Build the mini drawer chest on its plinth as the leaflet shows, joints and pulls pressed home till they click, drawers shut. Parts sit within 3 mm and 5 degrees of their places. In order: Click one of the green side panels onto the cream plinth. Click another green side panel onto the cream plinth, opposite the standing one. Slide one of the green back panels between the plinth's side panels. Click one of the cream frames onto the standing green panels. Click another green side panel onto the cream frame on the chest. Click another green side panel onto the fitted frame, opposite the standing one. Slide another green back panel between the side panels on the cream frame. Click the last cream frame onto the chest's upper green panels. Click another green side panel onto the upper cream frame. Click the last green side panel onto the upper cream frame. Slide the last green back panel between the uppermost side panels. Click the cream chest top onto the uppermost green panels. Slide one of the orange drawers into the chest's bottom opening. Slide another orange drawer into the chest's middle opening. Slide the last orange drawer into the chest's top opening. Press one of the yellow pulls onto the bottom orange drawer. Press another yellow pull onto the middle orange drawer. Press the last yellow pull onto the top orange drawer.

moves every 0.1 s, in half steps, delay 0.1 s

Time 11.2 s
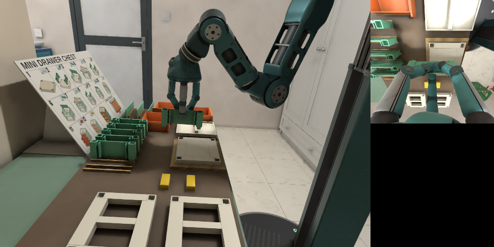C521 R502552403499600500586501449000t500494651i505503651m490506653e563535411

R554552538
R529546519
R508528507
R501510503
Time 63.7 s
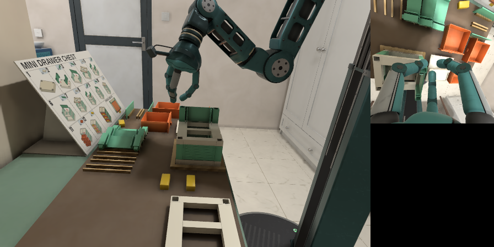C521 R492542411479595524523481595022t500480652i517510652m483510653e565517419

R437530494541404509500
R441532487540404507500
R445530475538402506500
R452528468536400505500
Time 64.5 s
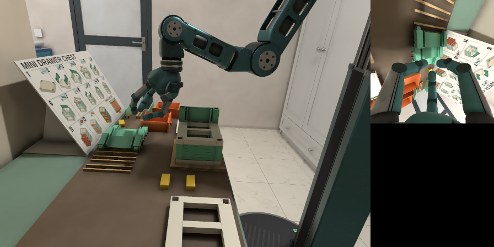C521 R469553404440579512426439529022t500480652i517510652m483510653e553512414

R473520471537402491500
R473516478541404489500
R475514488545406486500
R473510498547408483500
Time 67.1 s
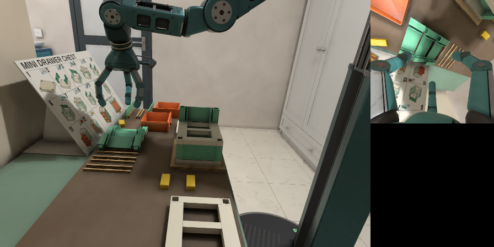C521 R455547407500597477498477403100t500441653i550529653m450529653e520485412

Rt500482500i516509500m484509500
Ri513507499m487507499
Rt500493500
R500510500t500495500e500510500
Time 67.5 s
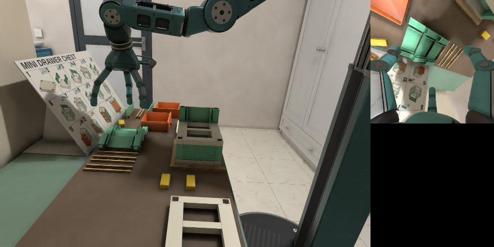C521 R455547407500597477498477403146t500419653i570541653m430541653e520485412

R500526500t500497500e500526500
R500542500t500499500e500538500
R500552500t500501500e498540499
R500548500e498540499
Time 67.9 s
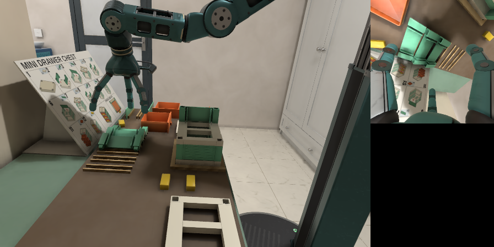C521 R455552407500597477498477403148t500415653i573542652m427542652e520489412

R500540500e500540500
R500538500e500540500
R502538501e500540500
R500530500e500540500
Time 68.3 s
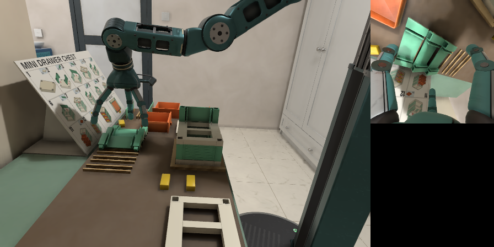C521 R455562407500597477498477403148t500416653i573542652m427542652e520498412

R500514500e500530500
R500502500
hold
hold
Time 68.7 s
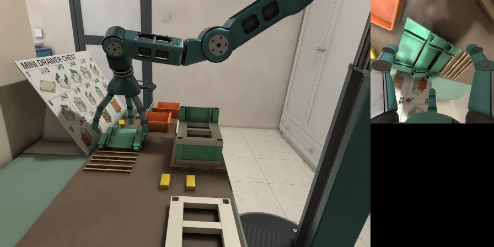C521 R455566407500597477498477403148t500416653i573542652m427542652e520504412

hold
Rt500501499i501501500m499501500
Rt500508503
Rt500525507
Rt500525506
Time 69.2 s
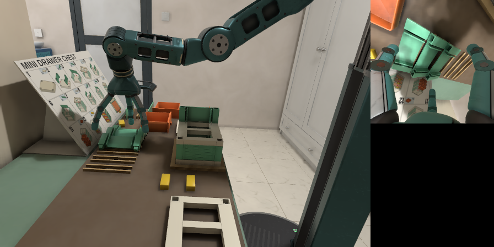C521 R455566407500597477498477403148t500418653i574543652m426543652e520504412

Rt500527504
Rt500526501
Rt500526499
Rt500526497
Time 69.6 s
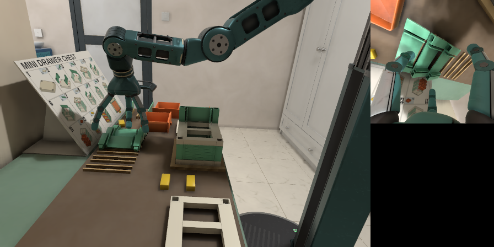C521 R455566407500597477498477403129t500453660i574543652m426543652e520504412

Rt500526494
Rt500526491
Rt500526488
Rt500525484
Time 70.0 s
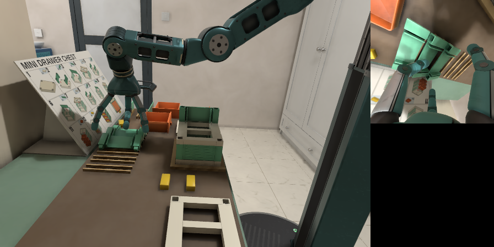C521 R455566407500597477498477403108t500484655i574543652m426543652e520504412

Rt500506496
Rt500510490
hold
hold
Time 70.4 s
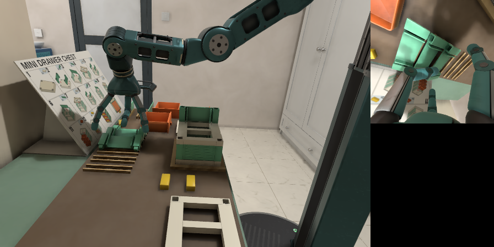C521 R455566407500597477498477403103t500508642i574543652m426543652e520504412

Rt500502498
hold
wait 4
R500520500
R500538500
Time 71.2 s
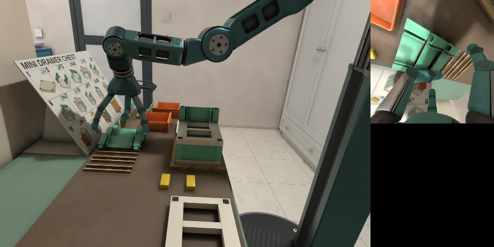C521 R455566407500597477498477403107t500515635i574543652m426543652e520504412

R500544500
R499536502
R500522500
hold
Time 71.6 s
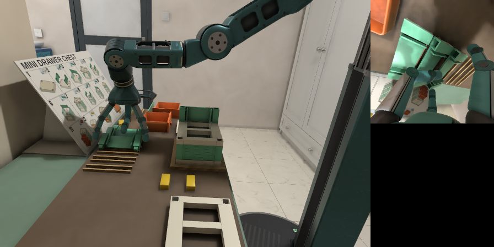C521 R455574407500597477498477403107t500515635i574543652m426543652e519502412

R500500500500498500500
hold
hold
Ri497498500m502499499
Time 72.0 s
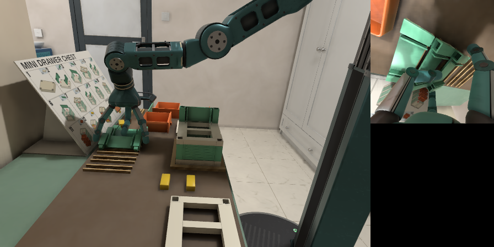C521 R455575407500597477499477403107t500515635i574543652m426543652e519502412

Rm502499500
Ri496498500m503498500
Ri495497500m505497500
Ri494497500
Ri494496500m506497500
Ri493496501m507496501
Ri490494501m510494501
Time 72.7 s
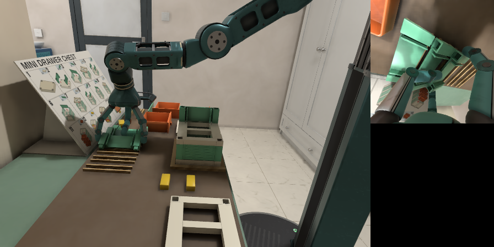C521 R455575407500597477499477403096t500515635i566538652m432539652e519502412

Ri488493502m512493502
Ri488493502m515491503
Rm517490503
hold
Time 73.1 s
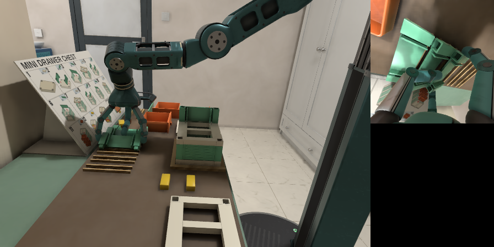C521 R455575407500597477499477403094t500515635i565538652m434538651e519502412

R500498500
R500488500
R500478500
R500472500
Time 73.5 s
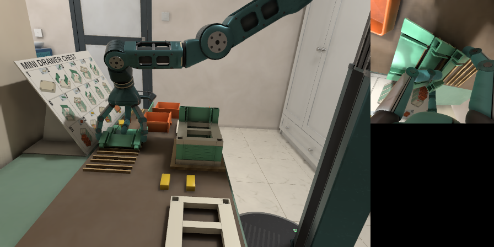C521 R455573407500597477499477403094t500515635i566538651m435538652e519502412

R500472500
R500482500
hold
hold
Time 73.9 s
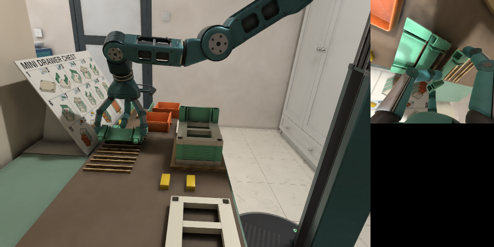C521 R455569407500597477499477403094t500515635i566538651m435538652e520503412

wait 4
R505490491493508500500
R511482481486516501500
R518488464473530503500
R523500448461542503500
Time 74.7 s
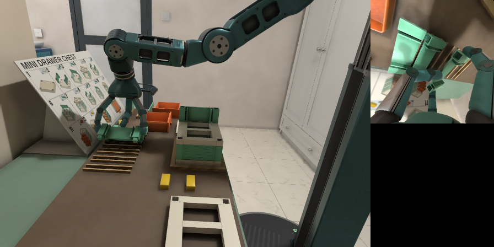C521 R455567405498596472493472404094t500515635i566538651m435538652e521505413

R527504441455550502500
R527500441454552499500
R526494446454554496500
R523488448453556494500
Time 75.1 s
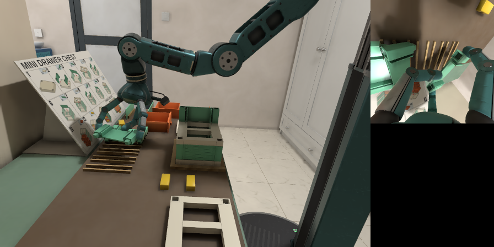C521 R460566393482584449464446424094t500515635i566538651m435538652e529515415

R521484455456556493500
R520480461455556490500
R519476467457556487500
R517472471457556482500
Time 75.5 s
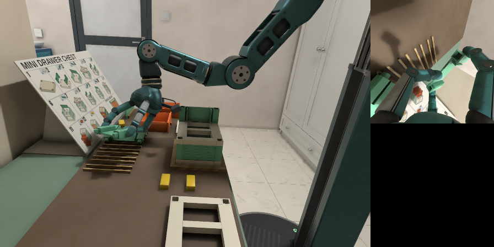C521 R464563382461566436438430465094t500515635i566538651m435538652e540524418

R519470474457552478500
R522468478457550475500
R524466482457548471500
R526466483457546466500
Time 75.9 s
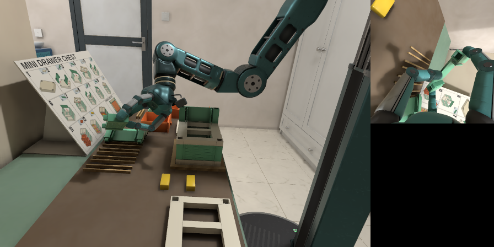C521 R467556377444554437424437514094t500515635i566538651m435538652e550530419

R528464484457542462500
R531462483458538457500
R534460485457534455500
R537460484456530452500
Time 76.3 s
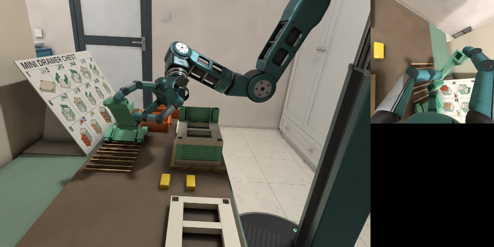C521 R473548373438551440422469554094t500515635i566538651m435538652e558533420

R539460483458524448500
R543462485460520445500
R547466490462516441500
R550470494466512439500
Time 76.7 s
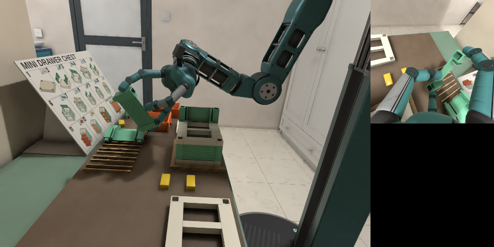C521 R482540369446554436432517571094t500515635i566538651m435538652e563535421

R554478499471510437500
R560488504477508436500
R566498510481508432500
R567508515487506430500
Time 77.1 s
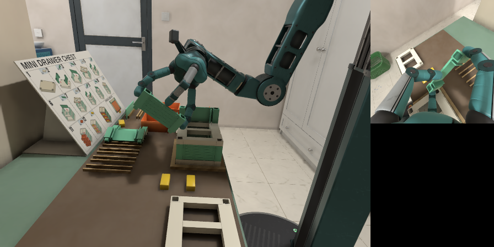C521 R494535368466559427456559568094t500515635i566538651m435538652e567536422

R565516519491504435500
R561522519494504441500
R543528513498504460500
R523530508500502479500
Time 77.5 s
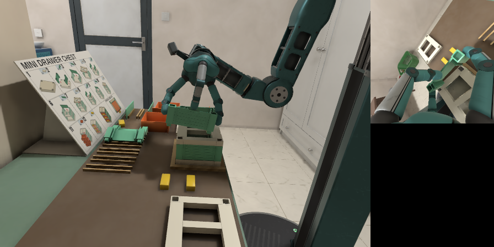C521 R508538372492563423492577563094t500515635i566538651m435538652e574538423

R510522503501500491500
hold
R500500500
hold
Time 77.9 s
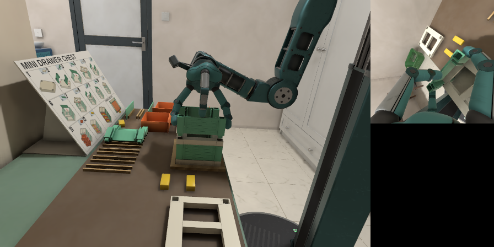C521 R512542373497563422501578563094t500515635i566538651m435538652e576538423

hold
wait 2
R500502500500498500500
R500506500
R500506500498498499500
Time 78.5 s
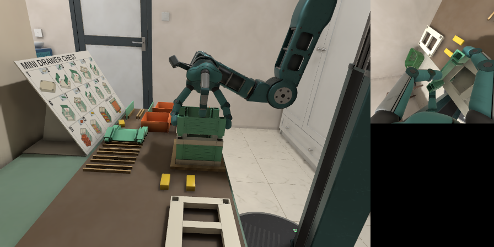C521 R512542373498563422500578563094t500515635i566538651m435538652e576538423

R500506500
R497508501
R500510500
R500512500
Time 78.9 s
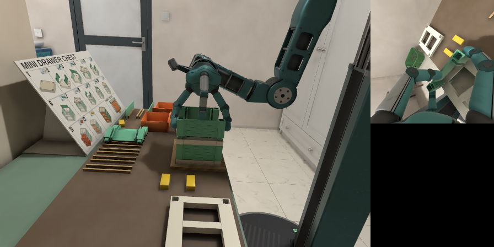C521 R512544373499562422500578562094t500515635i566538651m435538652e576538423

R500512500
R500508500
R500506500
hold
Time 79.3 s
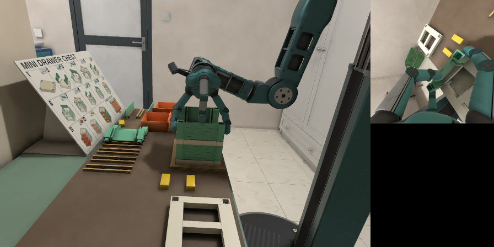C521 R512546373499562422500578562094t500515635i566538651m435538652e576538423

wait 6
Rt500501499i500500502m500500502
Ri497499503m503498503
Ri495497504m505497504
Ri496498503m504498503
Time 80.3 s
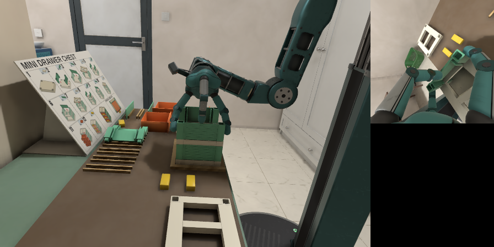C521 R512546373499562422500578562096t500515635i567539652m434538653e576538423

Rt500500499i499499502m501499502
Ri503502500m497502500
hold
Rt500501498i507504496m493504496
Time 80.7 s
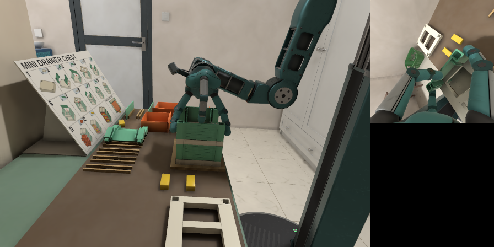C521 R512546373499563422500578563098t500515634i568539654m433539655e576538423

Rt500501497i504502497m495503497
Rt500501498i502501499m497502499
Rt500500501
Rt500498504
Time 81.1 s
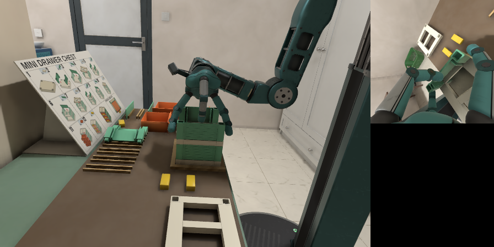C521 R512546373499562422500578562107t500516631i573542651m427542652e577538423

R500496500
R500476500
R500454500
R500444500
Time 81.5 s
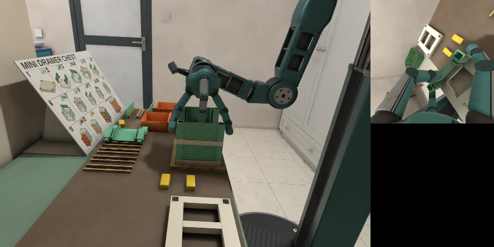C521 R512544373499562422500578562106t500515635i573542652m427542653e576538423

R500448500
R500468500
hold
hold
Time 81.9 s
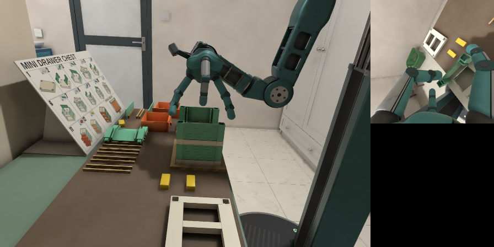C521 R512535373499563422500578563106t500514635i573542652m427542653e573537423

hold
hold
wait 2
R500496500
R500484500e500484500
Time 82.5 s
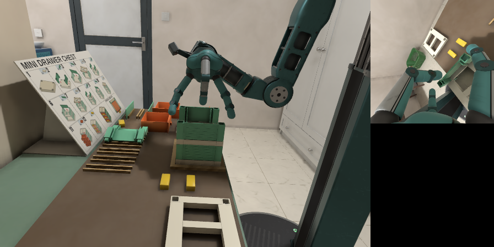C521 R512534373499562422500578562106t500514635i573542652m427542653e573537423

R500470500e500470500
R500468500e502464501
R502478501e502476501
hold
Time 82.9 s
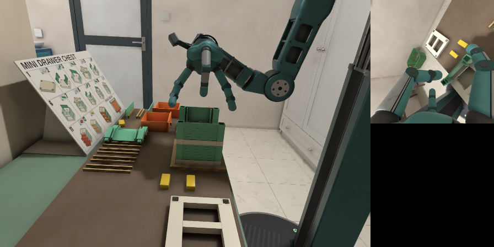C521 R512529373499562422500578562106t500514635i573542652m427542653e573533423

hold
hold
hold
R501512503522502506500t500486510i497498501m502499500
R501526505549506512500t500466518i492495501m507496500
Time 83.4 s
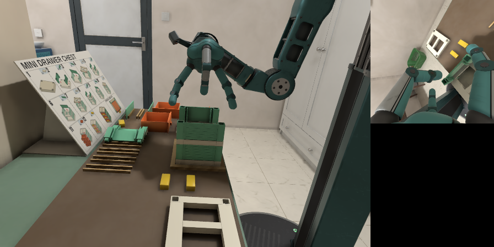C521 R512528373499562422500578562106t500514635i573542652m427542653e573531423

R503532506568510518500i489494500m510494500
R503532506579512520500i490494500m509495500
R501530505580512521500i491495499m509495499
R502530504574510519500i490494500m509495500
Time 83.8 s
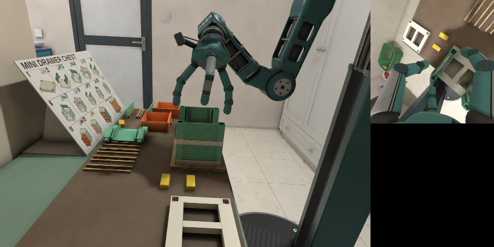C521 R512534375489586450498550587093t500483652i563536653m436537653e572531420

R501532503556508516500i490494500m510494500
R501530503536506509500i489494500m510494500
R501520503i490494500m510494500
R499508502506500501500i490494500m510494500
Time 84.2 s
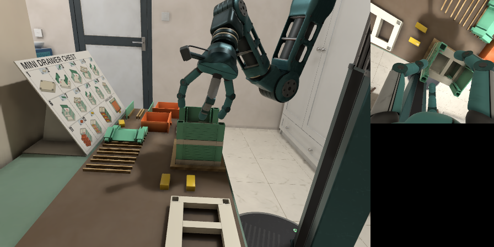C521 R512541376477597496501504600076t500481653i551530652m447530653e571531414

Ri490494500m510494500
Ri490494500m510494500
Ri490494500m510494500
Ri490494500m511494500
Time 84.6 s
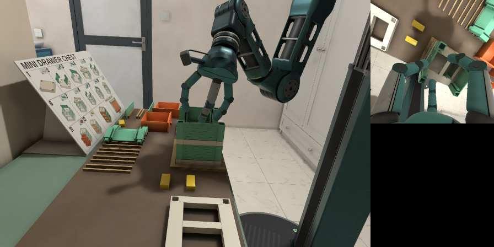C521 R512543377476597501501499600057t500481653i539522652m460523653e571531414

Ri489494500m511494500
Ri489494500m511494500
Ri489494500m511494500
Rt500502499i497498499m503498499
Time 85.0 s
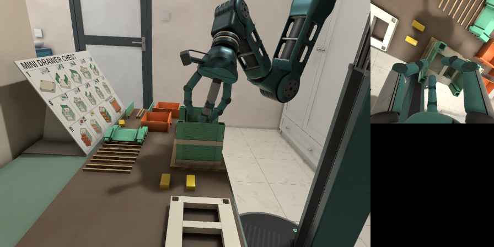C521 R512543377476597501501499600036t500481653i525514653m474515653e571531414

Rt500499500i499499500m502499500
Rt500499500i497498500m504498500
Rt500506497i491495496m509495496
Rt500499500i499499500m502499500
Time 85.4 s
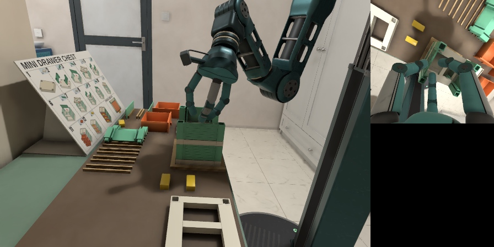C521 R512543377476597501501499600026t500481652i519511652m480511653e571531414

Rt500498501i500500501m501500501
hold
R500514500
R502530501497500501500
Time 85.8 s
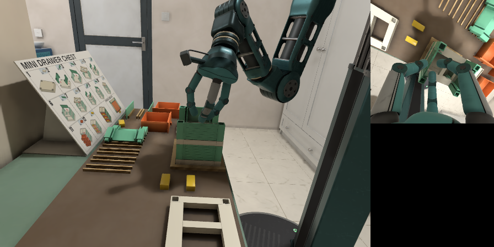C521 R512543377476597501501499600023t500480652i517510652m483510653e571531414

R502536501
R502534501
R500522500
hold
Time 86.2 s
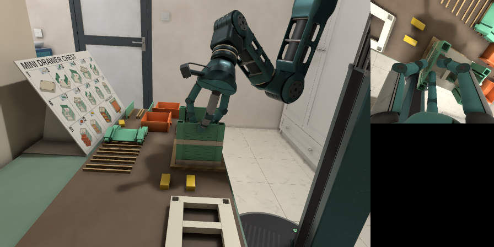C521 R512550377476597500501500600023t500480653i517510653m483510653e576532416

R500500500
hold
Rt500503500i498499500m503499500
Rt500505500i495497500m505497500
Rt500505500
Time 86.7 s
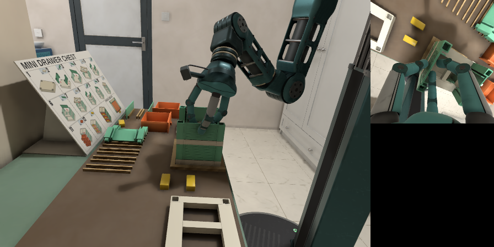C521 R512551377475597500501500600020t500482653i516509653m484509653e577532416

Rt500505500i495497500m505497500
Rt500505500i495497500m505497500
Rt500500499i495497500m505497500
Ri495497499m506496499
